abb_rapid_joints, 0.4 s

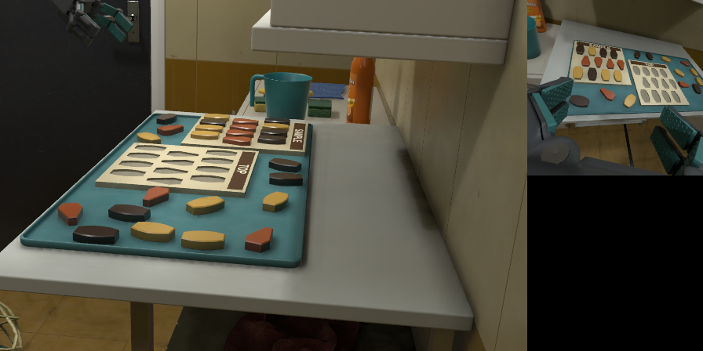R joints 142 1 85 123 92 94 127, 461 197 200, 79 -16 -60, -17 -98 3, 112. Torso joints 470. Camera 1108 -1146 390, -20 93 -32, 97 23 5
MoveAbsJ [142.5,0.7,85.3,123.1,91.9,93.8,126.8], vmax, fine, tool0;
g_MoveTo 112.0;
Set_torso [470.2];

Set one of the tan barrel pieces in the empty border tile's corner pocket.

MoveAbsJ [143.4,6.3,70.5,119.0,104.4,81.1,125.2], vmax, fine, tool0;
